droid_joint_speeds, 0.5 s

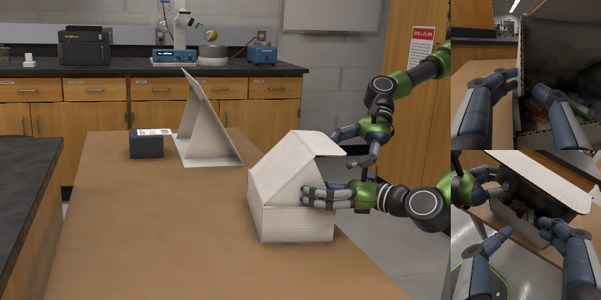R joints -20 -39 109 59 -50 6, 308 -47 141, 79 39 -48, 58 -73 35, 42, tips 0 -30 145, 12 29 146, -12 29 146. L joints -6 -19 67 124 -56 -53, 428 100 110, 99 -16 -1, -16 -99 -4, 0, tips 0 -3 142, 12 -19 146, -12 -19 146. Torso joints 756. Base. Camera 671 963 464, -7 -95 -29, -100 7 3

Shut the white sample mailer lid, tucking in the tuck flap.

[-0.76, 0.42, 0.54, -1.44, -1.08, 1.00, 0.67, 0.000, 0.000, 0.000, 0.000, 0.000, 0.000, 0.000, 0.000, 0.000, 0.00, 0.00, 0.00, 0.00, 0.00, 0.00, 1.00, 0.000, 0.000, 0.000, 0.000, 0.000, 0.000, 0.000, 0.000, 0.000, 0.000, 0.000, 0.000, 0.000]
